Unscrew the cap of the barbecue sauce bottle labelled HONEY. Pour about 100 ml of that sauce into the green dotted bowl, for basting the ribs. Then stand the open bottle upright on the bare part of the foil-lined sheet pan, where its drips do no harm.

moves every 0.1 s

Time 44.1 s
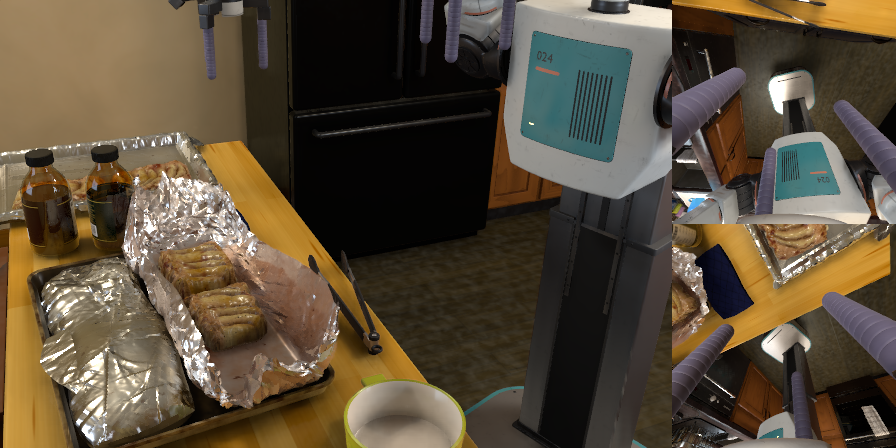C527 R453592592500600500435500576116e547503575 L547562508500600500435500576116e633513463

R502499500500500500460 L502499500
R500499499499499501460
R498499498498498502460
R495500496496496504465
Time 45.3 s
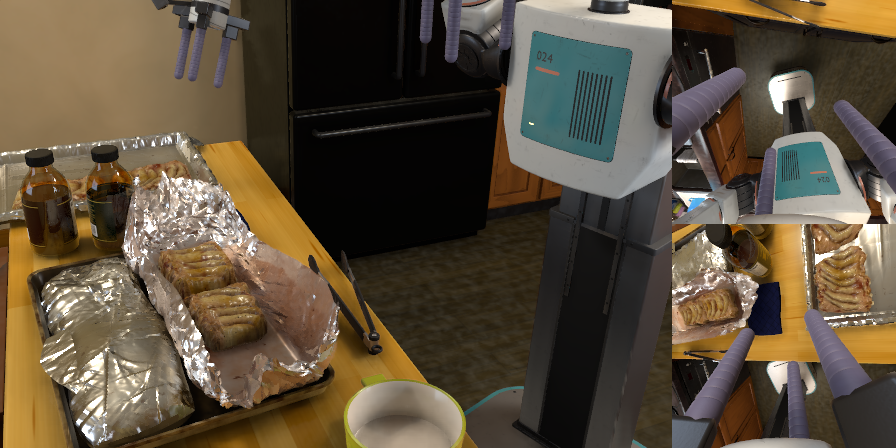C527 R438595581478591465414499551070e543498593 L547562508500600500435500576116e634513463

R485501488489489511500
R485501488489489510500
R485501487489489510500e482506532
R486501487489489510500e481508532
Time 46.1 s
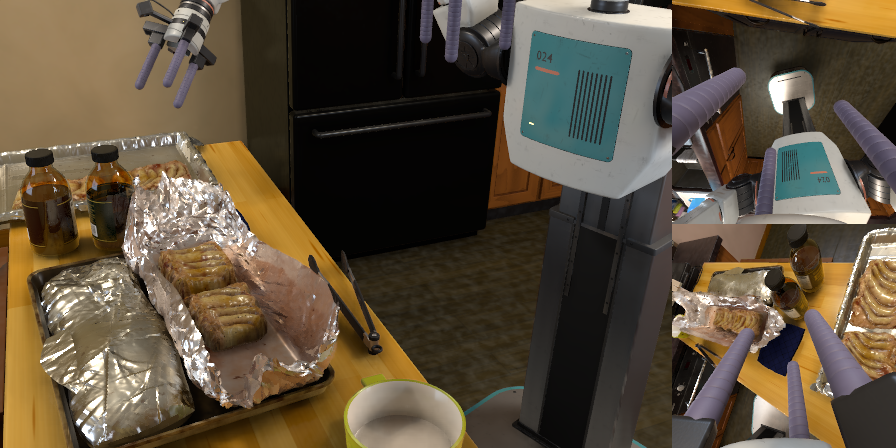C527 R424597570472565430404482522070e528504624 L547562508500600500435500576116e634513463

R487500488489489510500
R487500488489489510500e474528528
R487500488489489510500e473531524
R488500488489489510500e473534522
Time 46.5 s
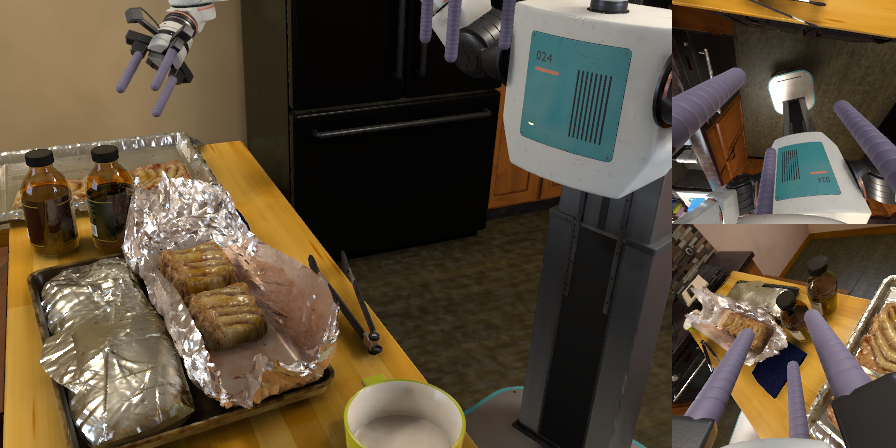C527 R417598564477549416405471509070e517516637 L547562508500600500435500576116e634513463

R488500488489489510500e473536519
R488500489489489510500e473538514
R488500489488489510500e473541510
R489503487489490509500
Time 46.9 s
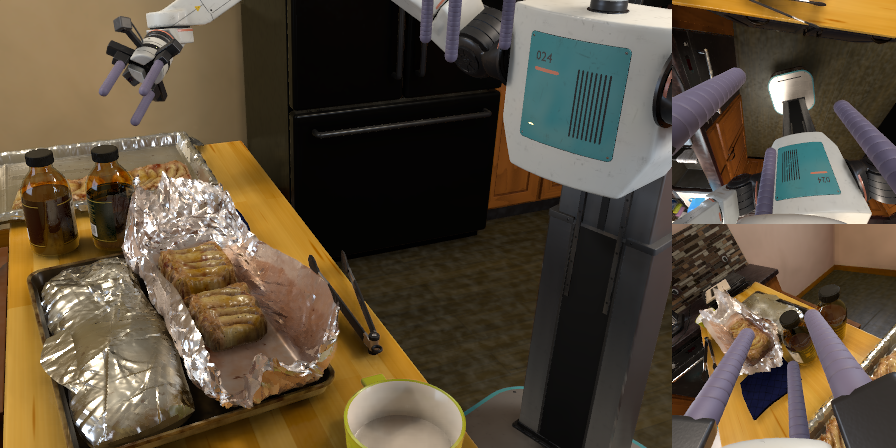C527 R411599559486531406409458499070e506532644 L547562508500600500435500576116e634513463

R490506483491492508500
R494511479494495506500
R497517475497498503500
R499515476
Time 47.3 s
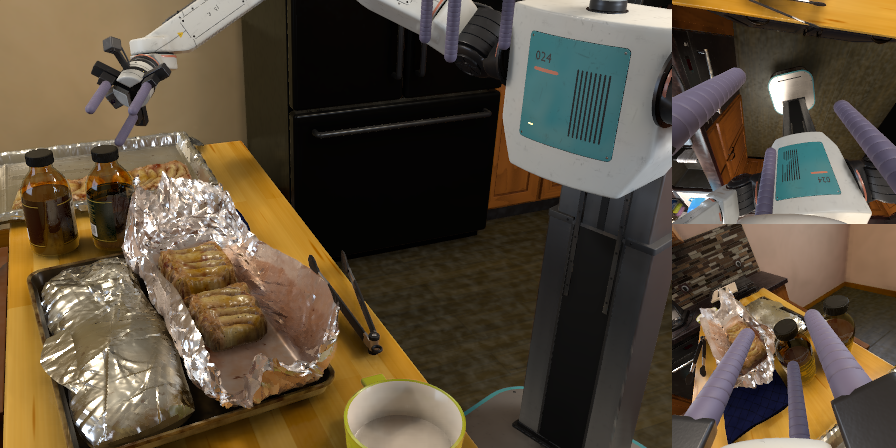C527 R408605549491523403413451496070e498545640 L547562508500600500435500576116e634513463

R501511483
R502505491
hold
hold
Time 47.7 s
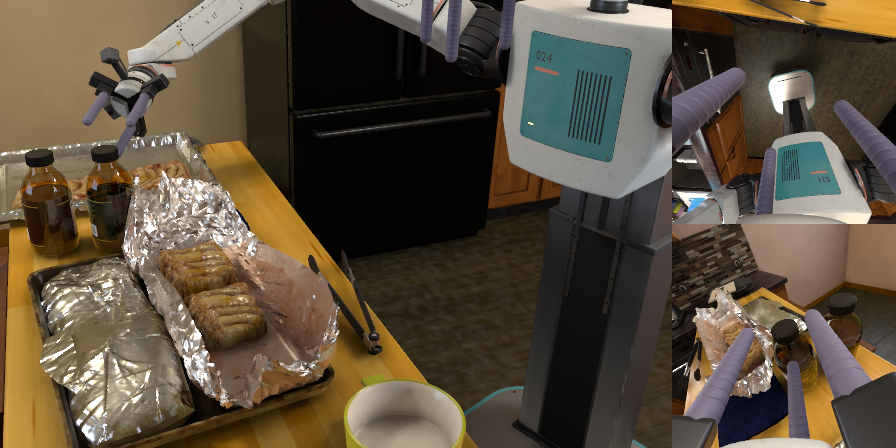C527 R408607546491523403413451497070e496547638 L547562508500600500435500576116e634513463

hold
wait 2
R502498500
R503497500
hold
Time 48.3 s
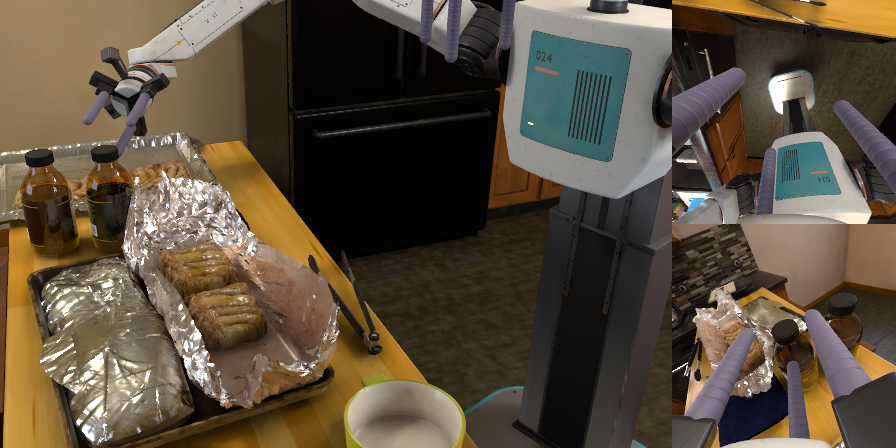C527 R408607546491523403413451497070e496546638 L547562508500600500435500576116e634513463

R503497500
hold
hold
R501500495
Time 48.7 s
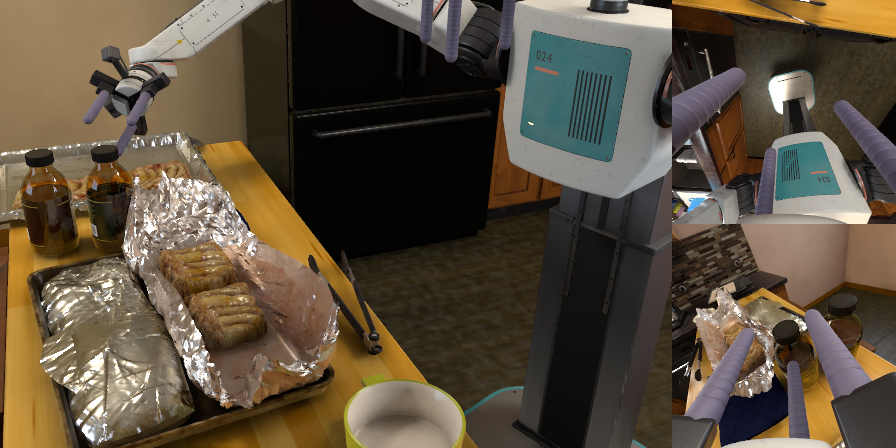C527 R408607546491523403413451497070e496546638 L547562508500600500435500576116e634513463

R501500490
R501501484
R501502479
R501502477e493504480
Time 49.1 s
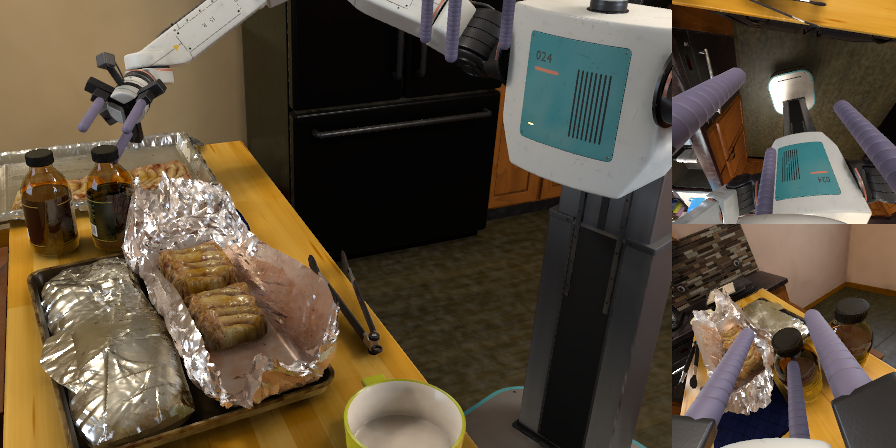C527 R408608538491523403413451497070e495547634 L547562508500600500435500576116e634513463

R501502478e494503479
R501501483
R501500489
R501499494
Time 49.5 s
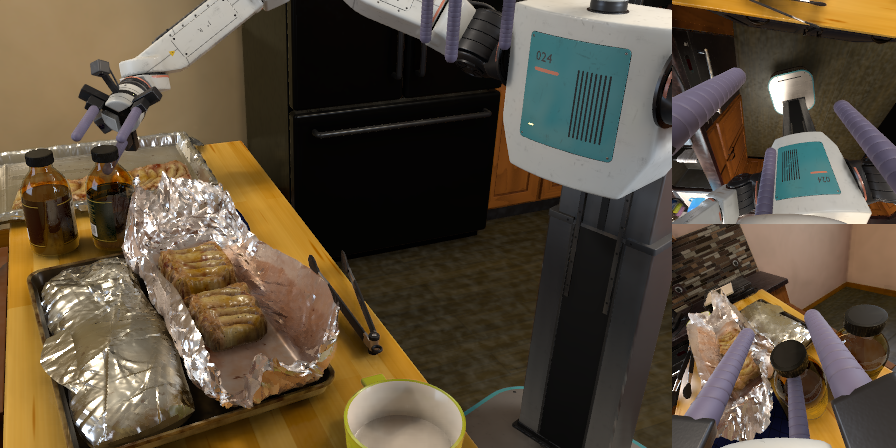C527 R407609531491523403413451497070e493547628 L547562508500600500435500576116e634513463

hold
R502498500
R502498500500500500460
R502498500500500500460
R502498500500500500460
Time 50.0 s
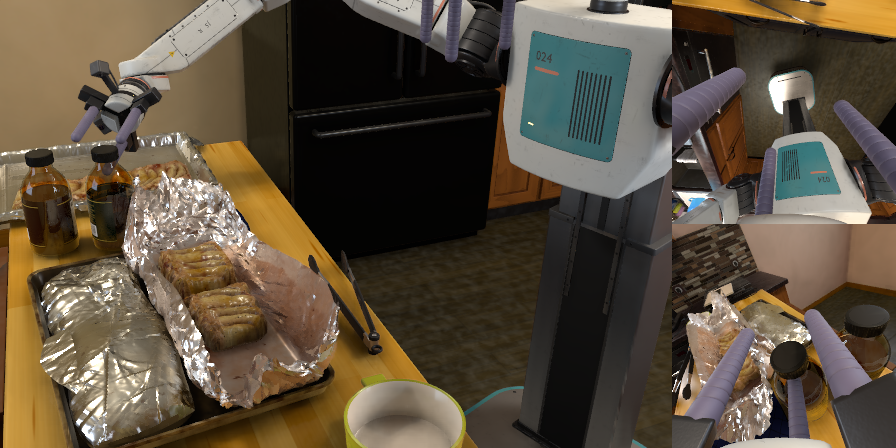C527 R407610531491523403413452497069e493548627 L547562508500600500435500576116e634513463

hold
R502498500500500501460
R502498500500500501490
R502498500500500501490
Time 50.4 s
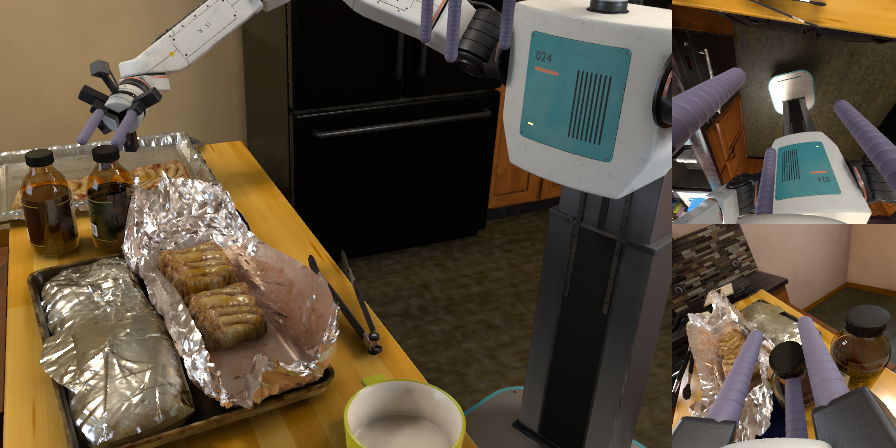C527 R407610531491523403413452497049e493548627 L547562508500600500435500576116e634513463

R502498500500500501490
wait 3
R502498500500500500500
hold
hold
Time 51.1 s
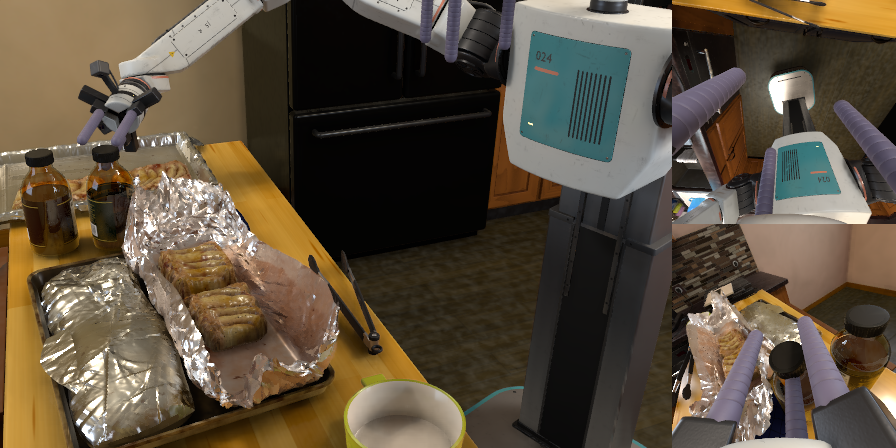C527 R407610531491523403413452497049e493548628 L547562508500600500435500576116e634513463

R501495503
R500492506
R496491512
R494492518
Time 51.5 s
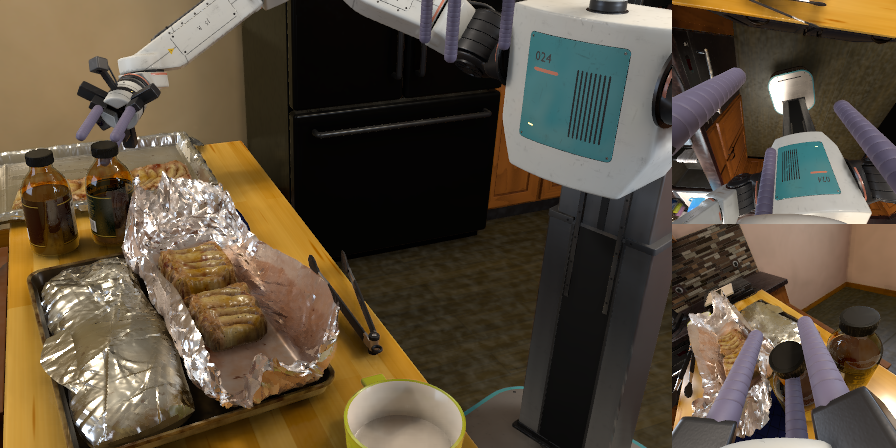C527 R406608534491523403413452497049e493547629 L547562508500600500435500576116e634513463

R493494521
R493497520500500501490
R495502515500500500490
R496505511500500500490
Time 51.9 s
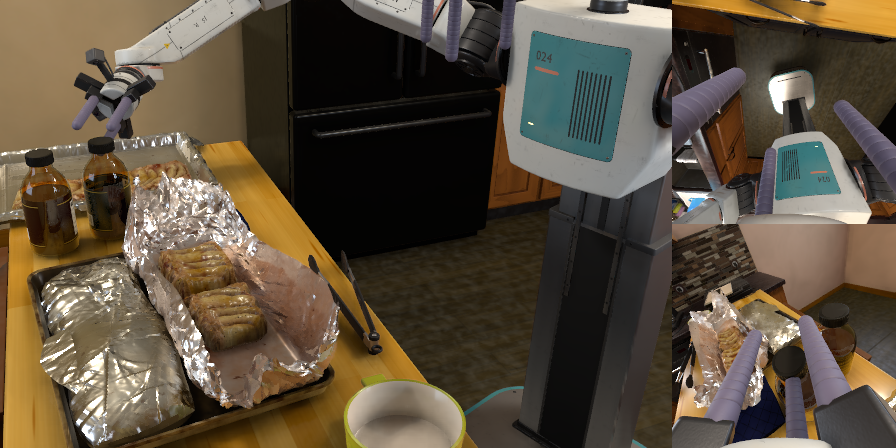C527 R402607542491522403413451497052e493550632 L547562508500600500435500576116e634513463

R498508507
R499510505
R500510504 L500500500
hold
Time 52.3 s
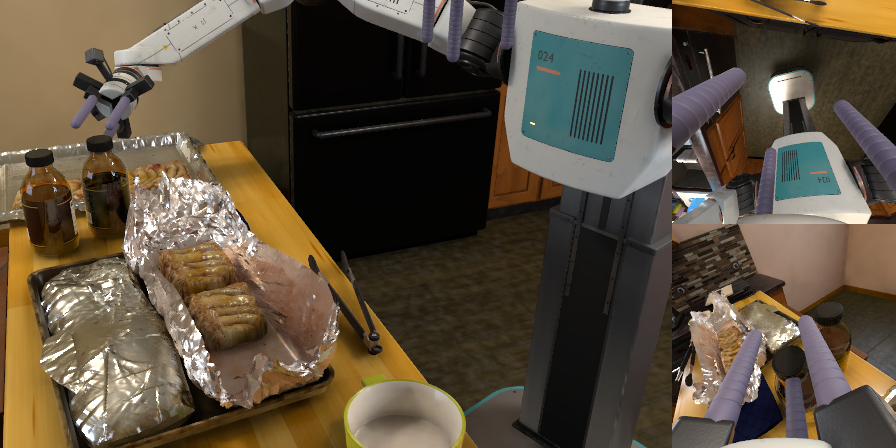C527 R401607544491521403413450497052e492552632 L548562508500600500435500576116e634513463

hold
hold
R502509501501500499490
R501499500500500500490
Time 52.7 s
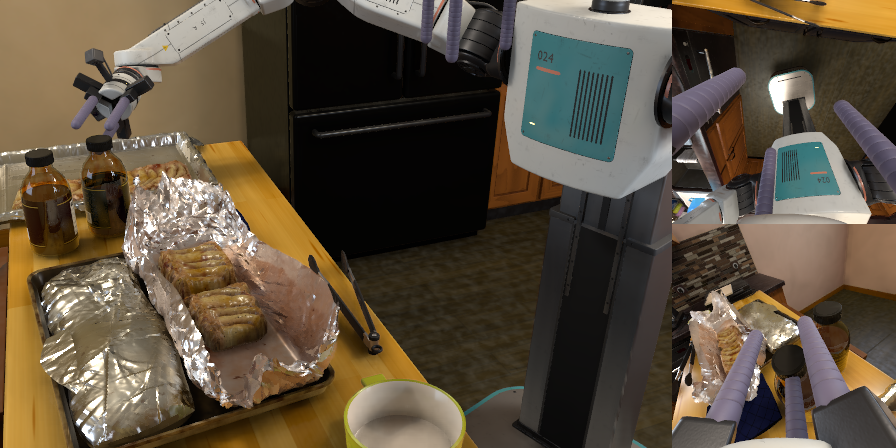C527 R401607544491521403413451497050e492552632 L547562508500600500435500576116e633513463

R501499500500500500490
hold
hold
hold
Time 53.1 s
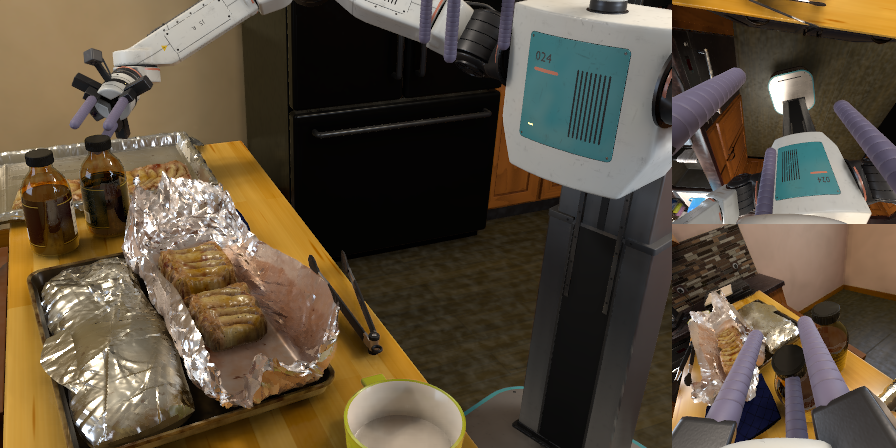C527 R400607544491521403413450497050e492552633 L547562508500600500435500576116e634513463

R503497500
R502497500
hold
hold
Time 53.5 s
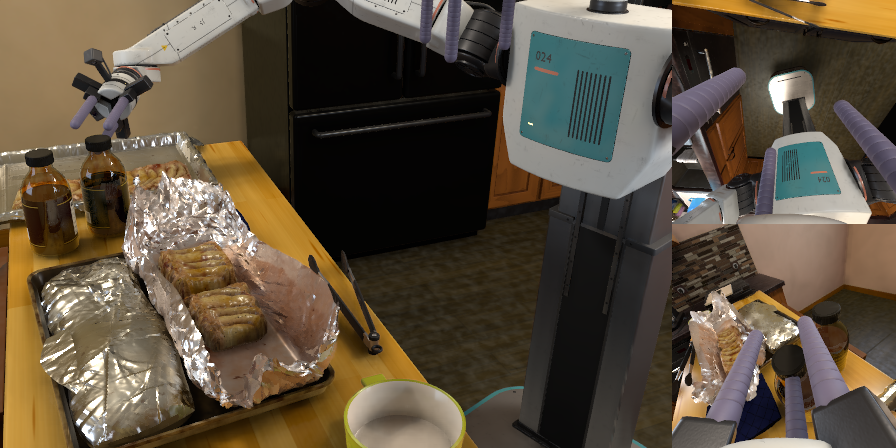C527 R400607544491521403413451497049e492552633 L547562508500600500435500576116e634513463

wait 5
R502498500500500500540
R503498500500500500540
R503498500500500500540
R502498500500500500540
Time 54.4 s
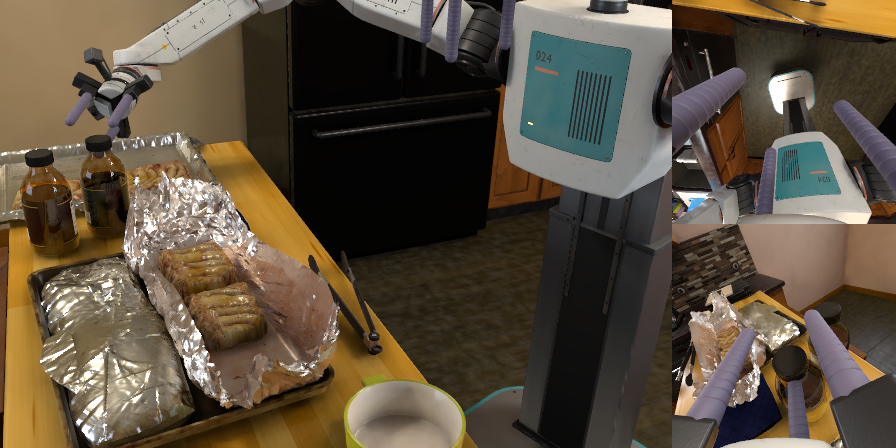C527 R401607544491521403413451497083e492552633 L547562508500600500435500576116e634513463

R502499501500500500540
R502499500500500500526
hold
R502499500
hold
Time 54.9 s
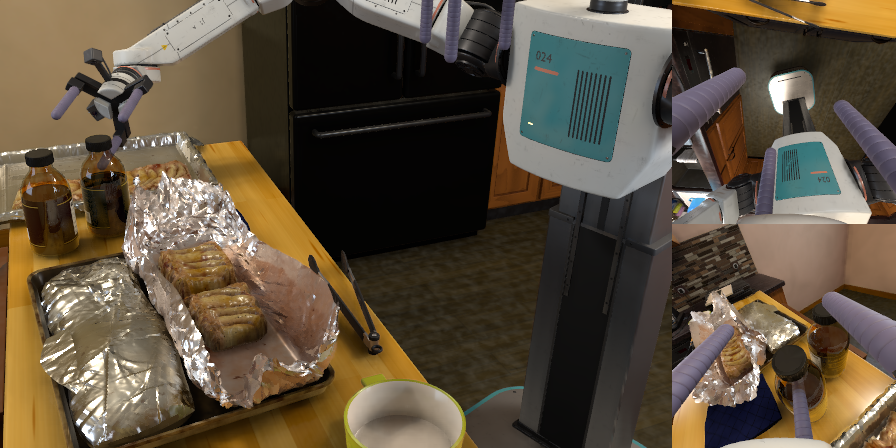C527 R401607544491521403413451497116e492552633 L547562508500600500435500576116e634513463

R502504500501500499500
R502512500501501497500
R500516500501502493500
R498515500502503490500
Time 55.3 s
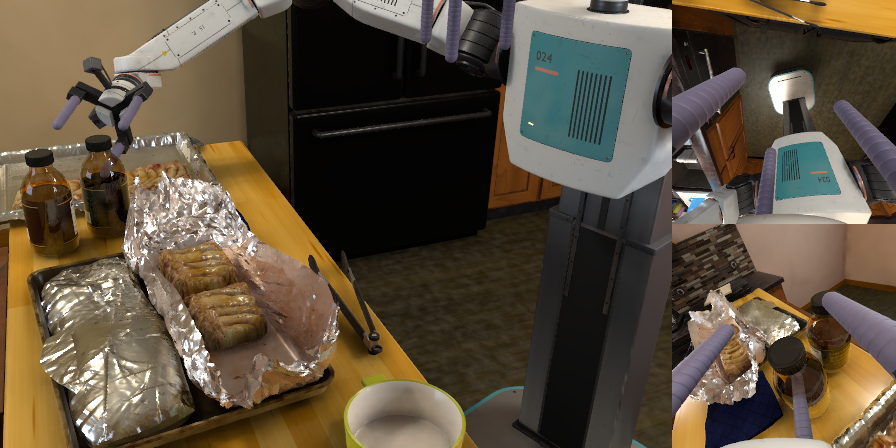C527 R400612544491523403410456498116e491554631 L547562508500600500435500576116e634513463

R498516499502504487500
R498519499501504484500
R497521499501504485500
R497522499501504487500
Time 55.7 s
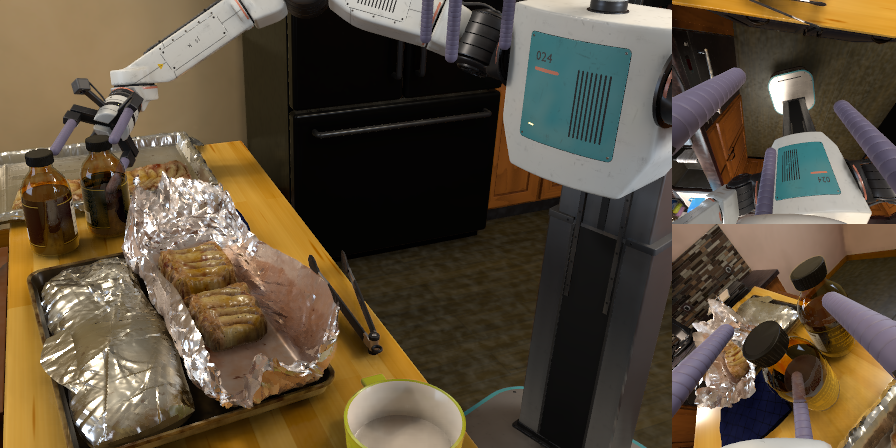C527 R398621544491527404403477502116e489558627 L547562508500600500435500576116e634513463

R499523499501503491500
R501524500
R502519500
R502514501
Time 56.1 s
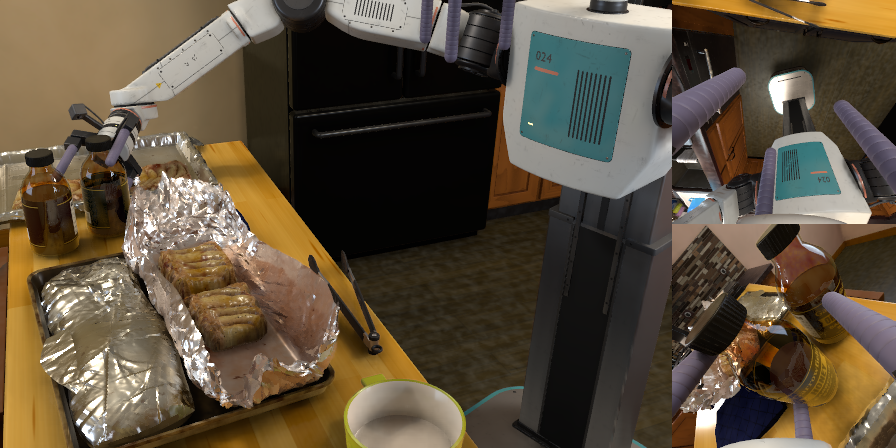C527 R397632544491529405401485505116e487565625 L547562508500600500435500576116e634513463

R502507500500500500500
hold
hold
R502498500500500500460
R502498500500500500460
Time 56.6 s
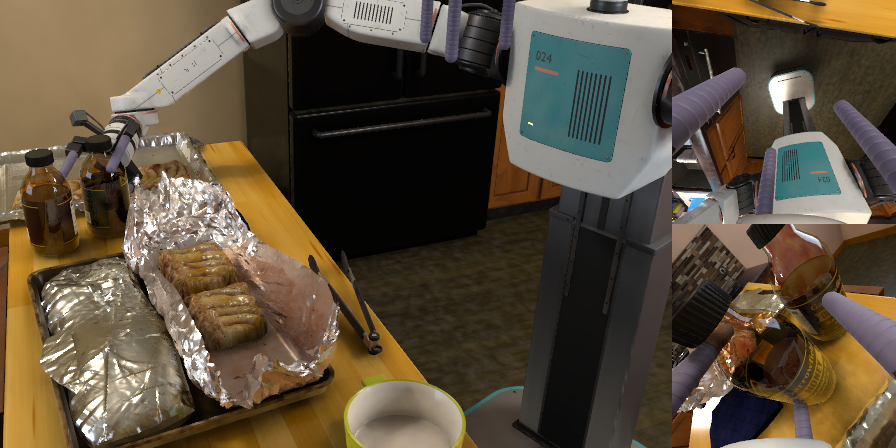C527 R397634544491529405401485505116e487567624 L547562508500600500435500576116e634513463

R502498500500500500460
hold
R502498500500500501490
R502498500500500500490
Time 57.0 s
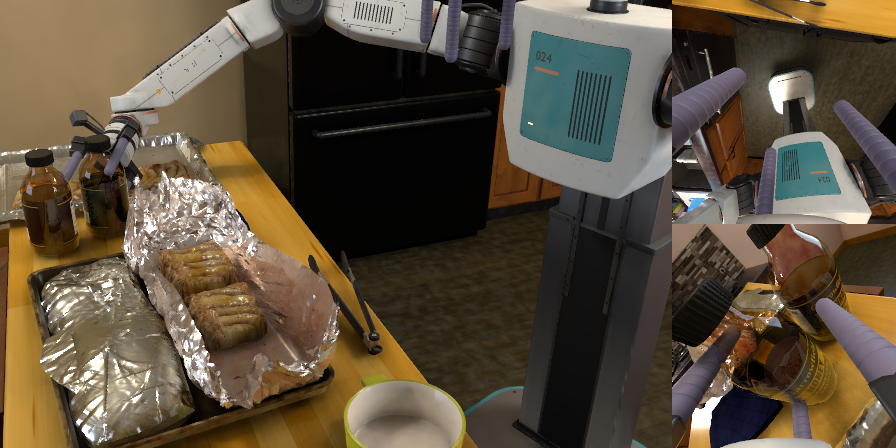C527 R397634544491529405401485505100e487566624 L547562508500600500435500576116e634513463

R502498500500500500490
hold
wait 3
R503493501e500498496
R504487503
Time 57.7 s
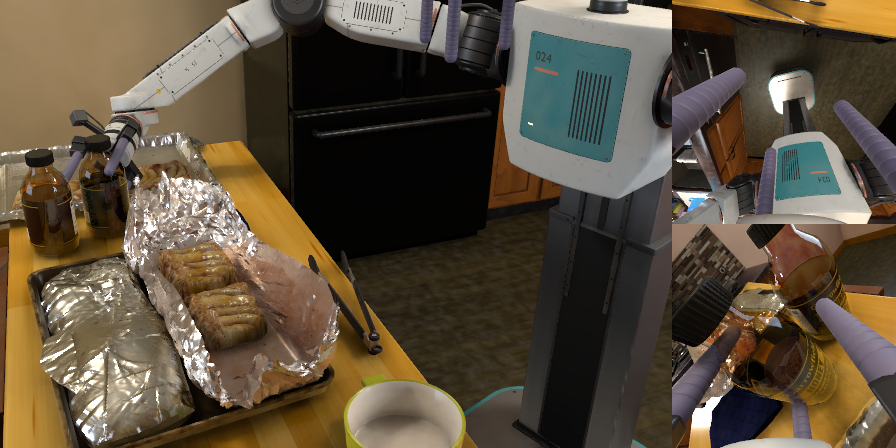C527 R397634544491529405401485505100e487566624 L547562508500600500435500576116e634513463

R504475502
R504466503
R504458505
R503455508
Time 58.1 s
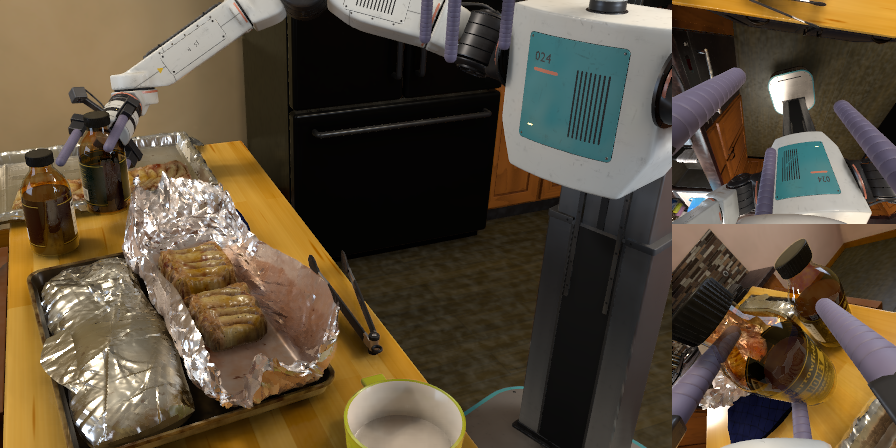C527 R398621546491529405401485505100e490557628 L547562508500600500435500576116e634513463

R503451510e508478505
R504449511
R508450509
R514455507500498500500
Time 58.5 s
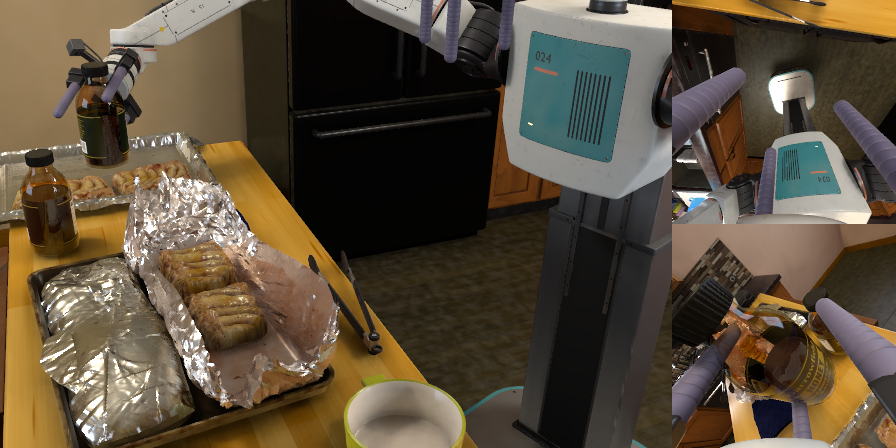C527 R399601550491529405401485505100e495545633 L547562508500600500435500576116e634513463

R525466504500497500500
R536478500499496500500e515478513
R547489496499494500500
R554495494500493500500
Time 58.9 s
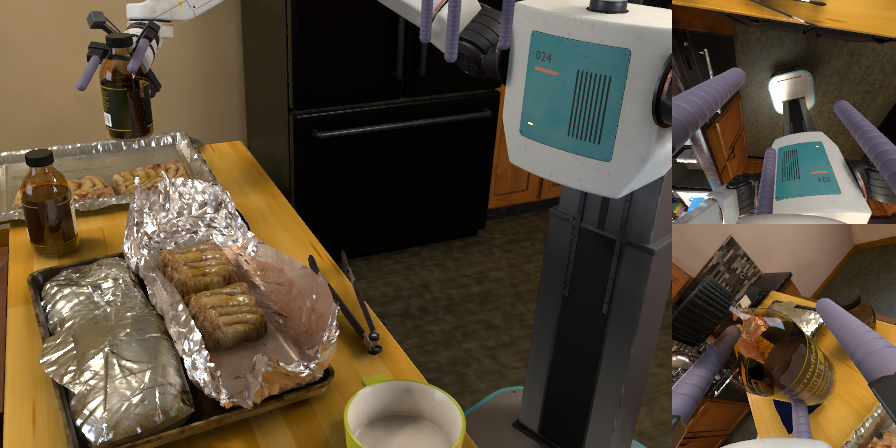C527 R413591551496529404401485499100e503535640 L547562508500600500435500576116e634513463

R556498494500493500500
R557498494500492500500e517484512
R556498493500492500500e516485508
R555499491500492500500e516487507
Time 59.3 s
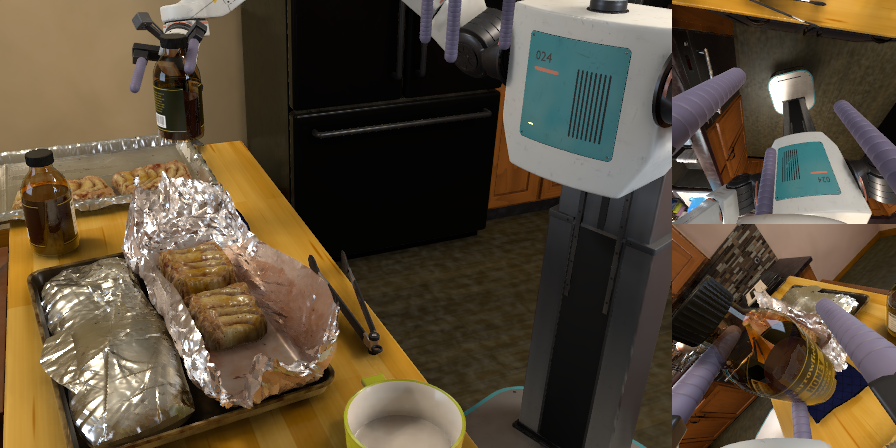C527 R437591548506529404402485489100e512526648 L547562508500600500435500576116e634513463

R554500489500493500500e514489506
R552500487500493500500e511490503
R550501483500493500500e507492499
R547503480501493500500e504494496
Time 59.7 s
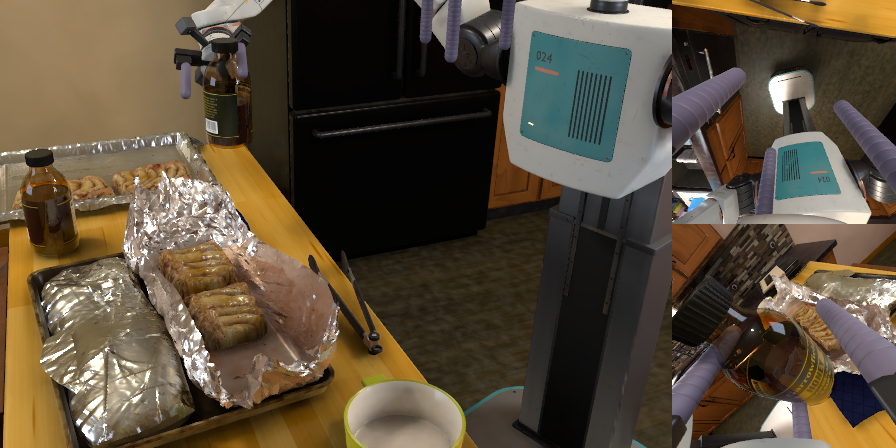C527 R459592542515529405403485480100e519521650 L547562508500600500435500576116e634513463

R544504476501493500500e500495493
R542504473500493500500e497497490 L501499499500500500460
R540505470500494499500e494499487 L499501498500500500460
R538506467500494499500e491500484 L495503495500500501460
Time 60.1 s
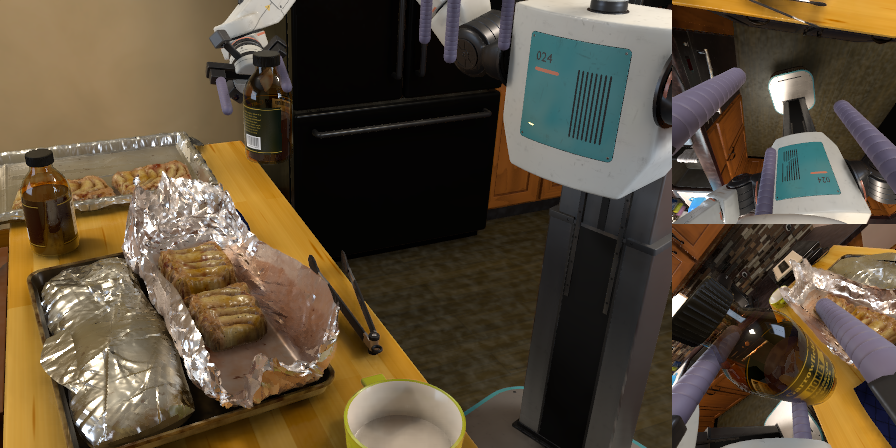C527 R477594531525529408406485470100e519519647 L547562508500600500435500576115e633513463

R535507463500494500500e487502479 L487505490500499501500
R533508460500495500500e484503475 L481507486500499500481
R532508459500495500500e484504472 L477509483500499500500
R532508459500495500500e484505469 L475511482
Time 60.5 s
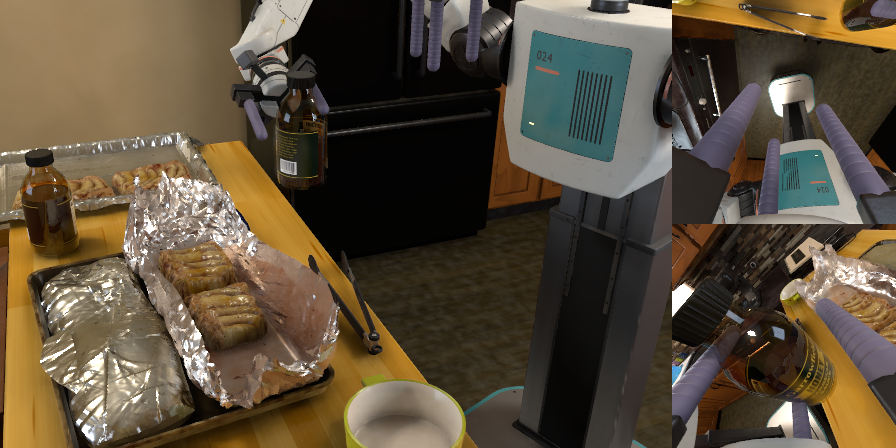C527 R491598513532529410409485462100e513520637 L538566502501600500434500575075e628515463

R532508459500494500500e484506465 L475511482500499501500
R533507458500494500500e485506463 L475510482500498501500
R532508458500495500500e487507461 L475510482
R531508459500495500500e488508460 L475510482
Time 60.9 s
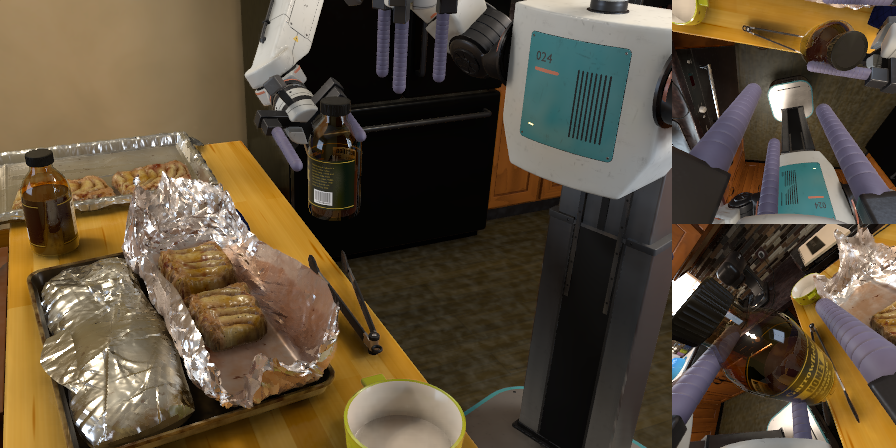C527 R505603495540529413412485454100e508522622 L526571494500600500432500574075e619519464

R528507464500495500500e491508463 L476509483499499501500
R524505469500496500500e493508467 L479508485499498501500
R518503479e495507477 L486506490
R511501488500499500500e497504484 L492503494
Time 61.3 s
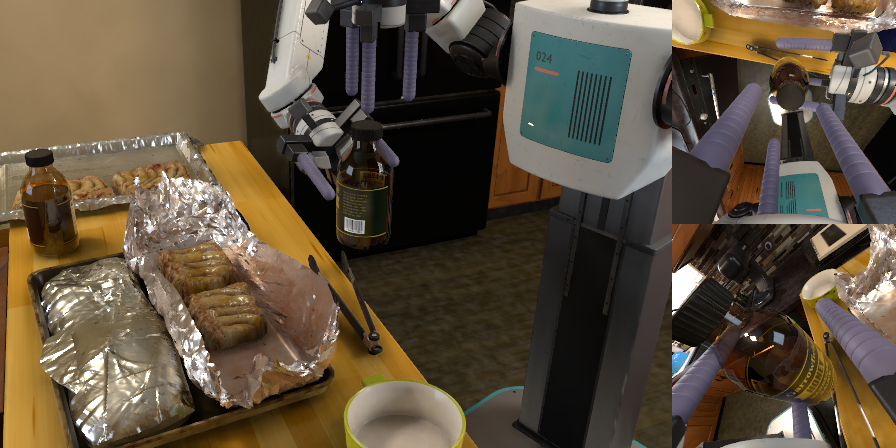C527 R515606481545529416415485449100e505525610 L516575487500600500431500572075e612522466

R506498495e498503490
Re499502494
L502499501500500500500
hold
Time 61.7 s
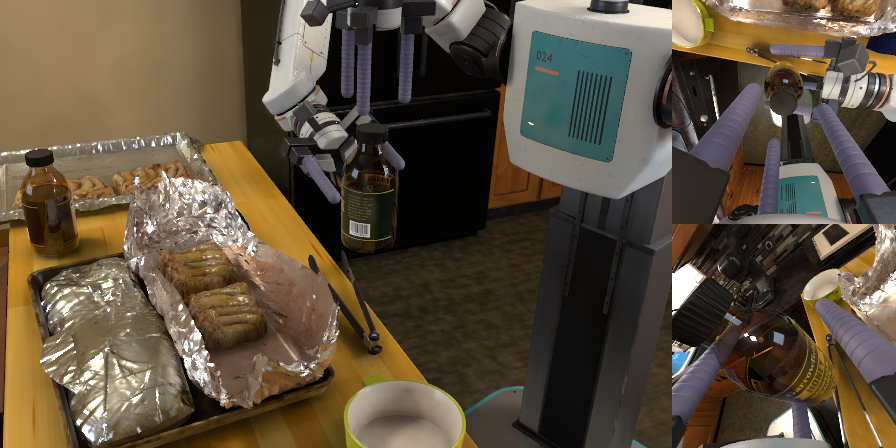C527 R516606480546529416416485449100e505525608 L515575487500600500431500573075e611522466

hold
R501499500
hold
L503498500
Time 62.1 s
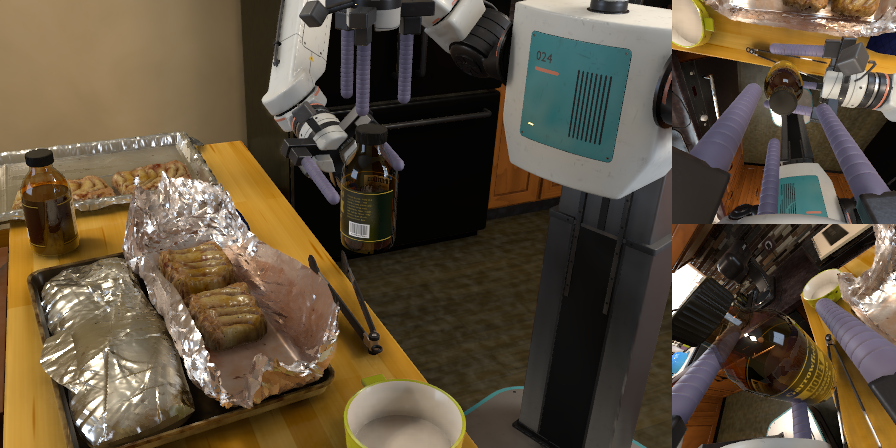C527 R516607480546529416416485449100e505525608 L515575487500600500431500573075e611522466

R501499501 L504498500
hold
hold
hold
L502502501500500500486
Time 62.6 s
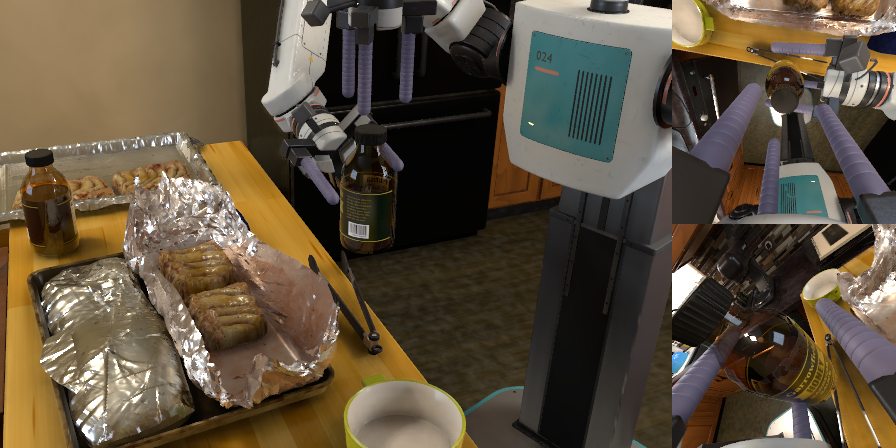C527 R516607480546529416415485449100e505525608 L516575487500600500431500573075e612522466

L502507501
L502512500
L503516500
L503518500
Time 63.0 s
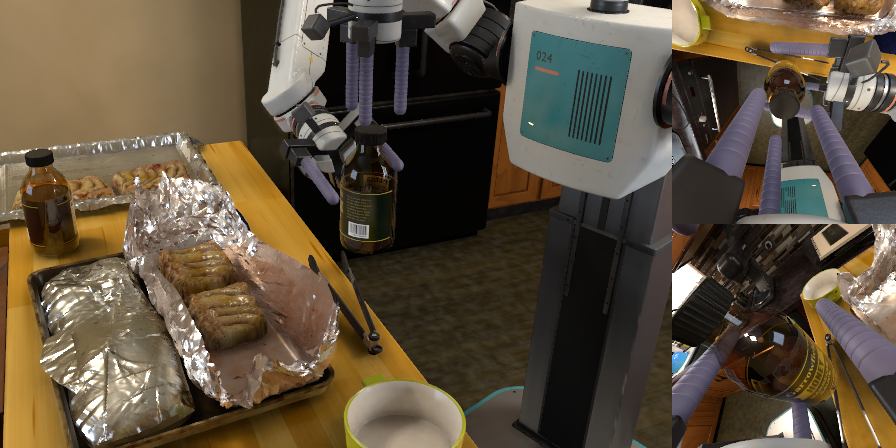C527 R516607480546529416415485449100e505525608 L516580487500600500431500573061e612524464

L502517500
L502513500
L502509501
L502504501
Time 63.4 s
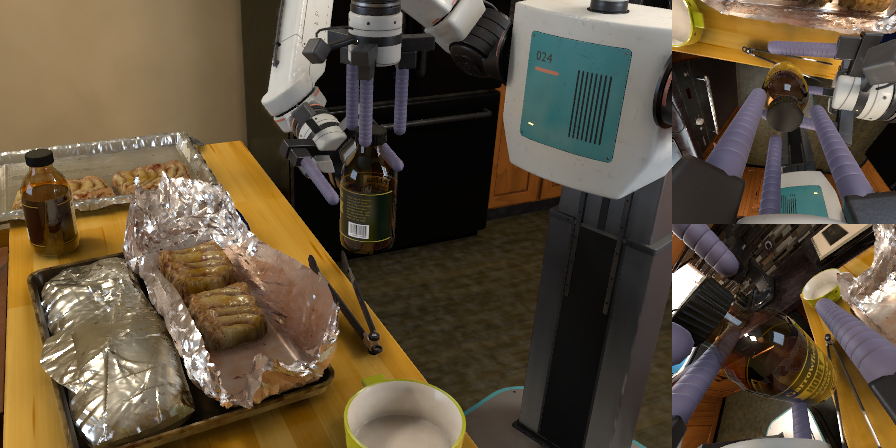C527 R516607480546529416416485449100e505525608 L516587487500600500431500572061e611526462

L502500500
hold
L502499500500500500460
L502499500500500500460
L502499500500500501460
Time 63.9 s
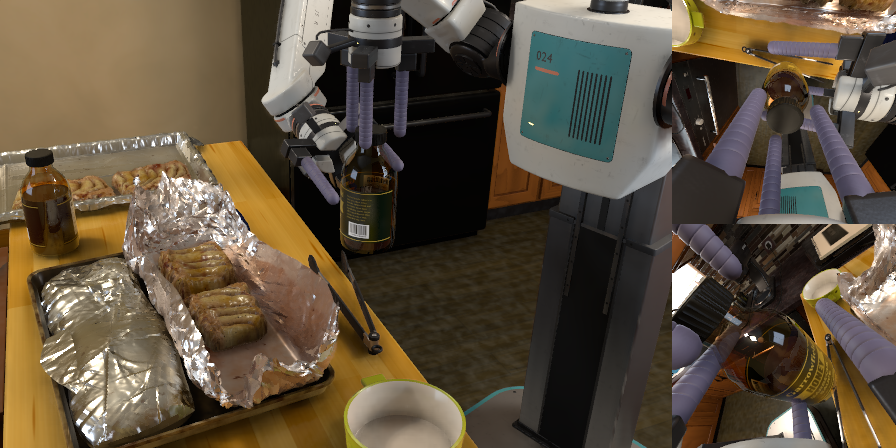C527 R516607480546529416415485449100e505525608 L516587487500600500431500572056e611527462

L502499501500500501460
R501498500500500499500 L502499501500500500460
L502499501500500500460
L502499501500500500460
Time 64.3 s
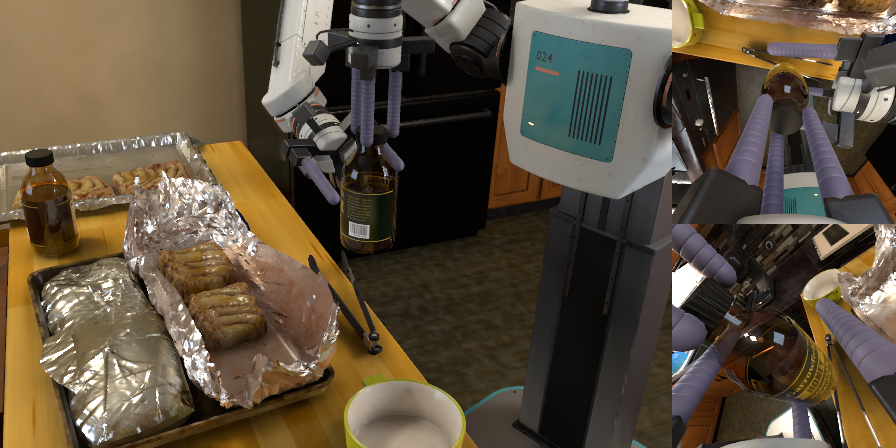C527 R516607480546529416416484449100e504525608 L516587487500600500431500572042e611527461

hold
hold
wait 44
L502499500500493500500
L502499500500485500500
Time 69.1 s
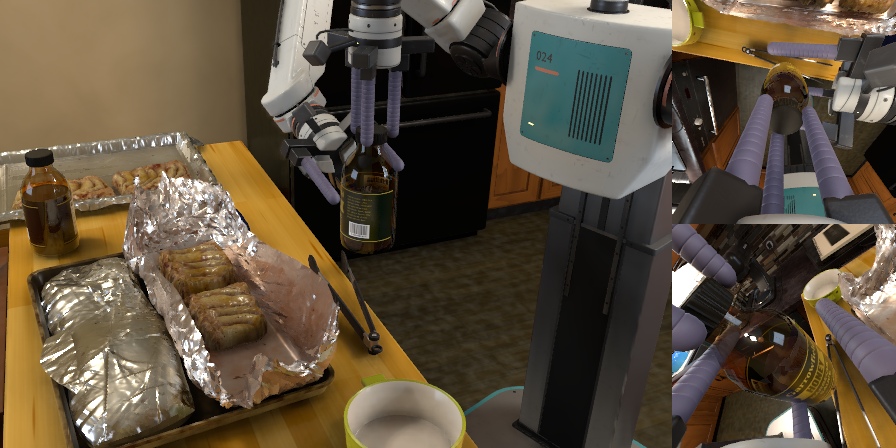C527 R516607480547529417416485447100e504525608 L516587487500600500429500570042e611527462

L502499500500474500500
L502499500500465500500
L502498500500460501500
R501498501 L503498501500458500500
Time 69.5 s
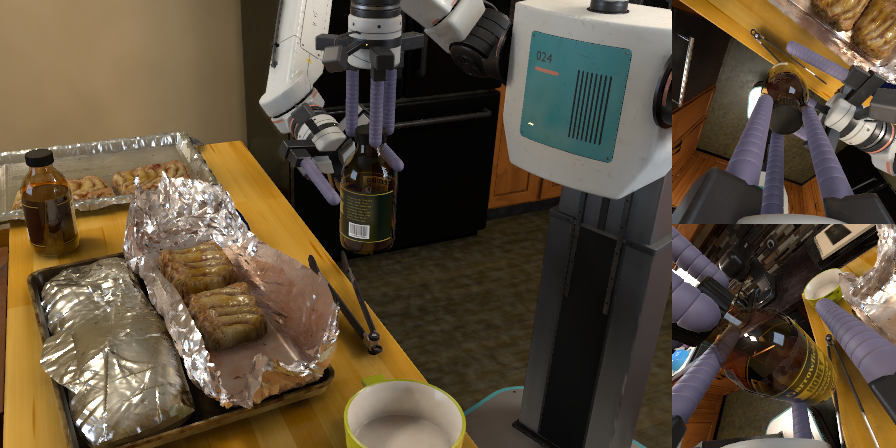C527 R516607480547529417416484448100e504525607 L516587487500600500405500531042e611527461

L503498501500458500500
L502498500499458500500
L502498500499459500500
L502499500499459500500
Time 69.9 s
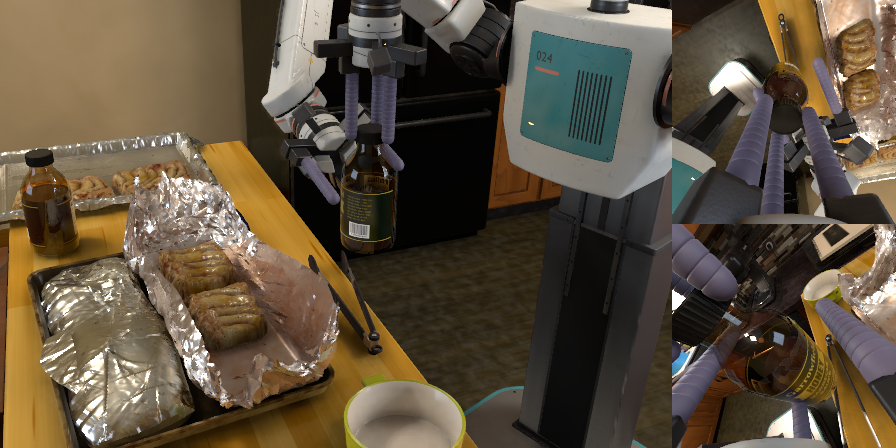C527 R516607480546529416416485449100e504525608 L516587487500600501405500469042e612526462

L503499500499459500500
L503498499499459500500
L503498499499459499500
L503498499499459499500e497497506
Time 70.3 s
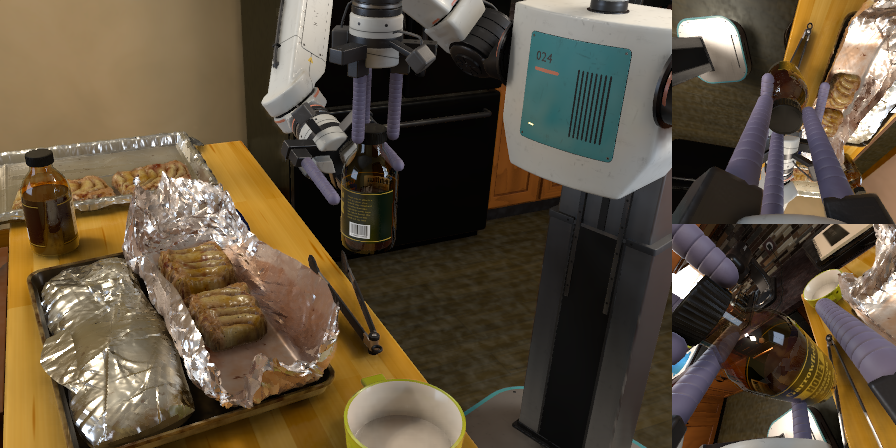C527 R516607480546529416415485449100e504525608 L516587487499600501441500419042e612526461

L503499500499459499500
L503499500500459498500
L504499500500459498500
L504499500500459498500
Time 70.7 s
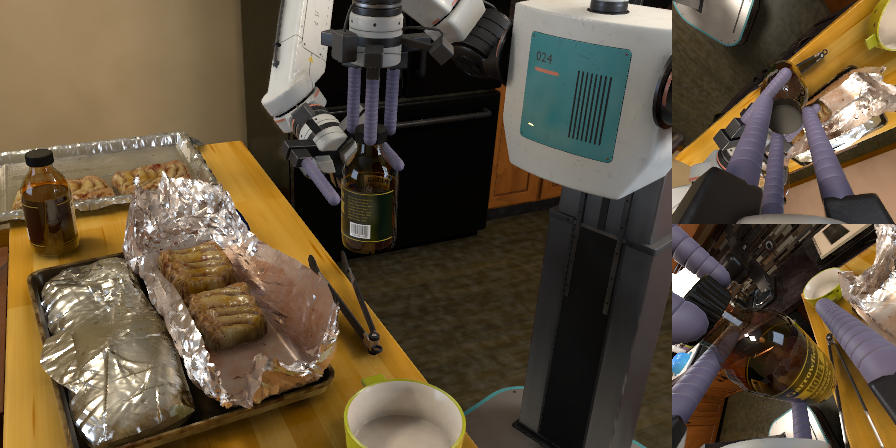C527 R516607480546529416415486448100e505525608 L515587487498600500500500400042e612525462

L504498500500459498500
L504498500500459498500
L504498501501459498500e498489513
L504499501501459499500e501477524
